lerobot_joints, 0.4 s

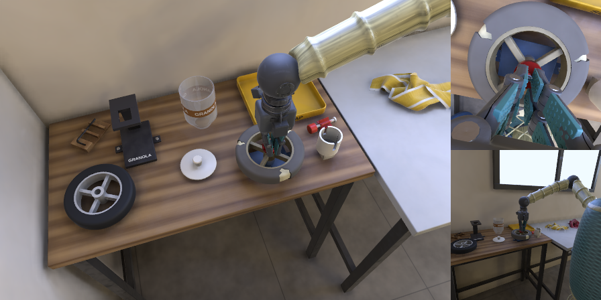R joints 133 46 44 118 111 67 90, 645 -221 900, 0 1 -100, -55 -83 -1, 8. Torso joints 519. Camera 349 189 1612, 43 -37 -82, -71 -70 -6
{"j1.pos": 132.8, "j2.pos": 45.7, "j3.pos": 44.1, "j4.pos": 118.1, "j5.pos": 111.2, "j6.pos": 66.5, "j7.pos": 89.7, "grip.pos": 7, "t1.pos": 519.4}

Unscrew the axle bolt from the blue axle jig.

{"j1.pos": 129.8, "j2.pos": 49.2, "j3.pos": 48.3, "j4.pos": 118.5, "j5.pos": 108.8, "j6.pos": 70.2, "j7.pos": 42.8, "grip.pos": 0, "t1.pos": 519.4}
